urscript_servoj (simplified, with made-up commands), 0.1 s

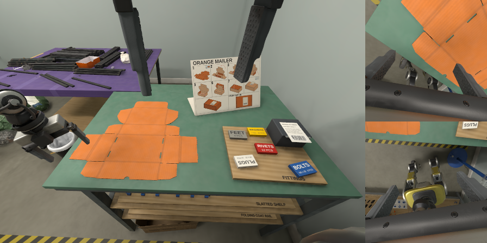R joints 143 31 -93 110 -39 97 -99, 268 -79 456, 0 0 -100, 0 -100 0, 110. L joints 82 52 -90 82 -85 77 -137, 505 284 130, 1 -18 -98, 26 -95 18, 110. Torso joints 469. Base. Head -15 43. Camera 120 -22 528, 71 -19 -68, -26 -97 0
right: servoj([2.5011, 0.5384, -1.6311, 1.9164, -0.6764, 1.6898, -1.7331])
right: rq_move(0)
left: servoj([1.4281, 0.9161, -1.5795, 1.4346, -1.4882, 1.3380, -2.3848])
left: rq_move(0)
set_torso([0.469])
set_base([0.000, 0.000, 0.0000])
set_head([-0.2628, 0.7427])

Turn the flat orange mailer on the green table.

right: servoj([2.5051, 0.5369, -1.6281, 1.9044, -0.6713, 1.7002, -1.7365])
left: servoj([1.5007, 0.8910, -1.6571, 1.4181, -1.5428, 1.3907, -2.4438])
set_torso([0.465])
set_base([0.000, 0.000, 0.0003])
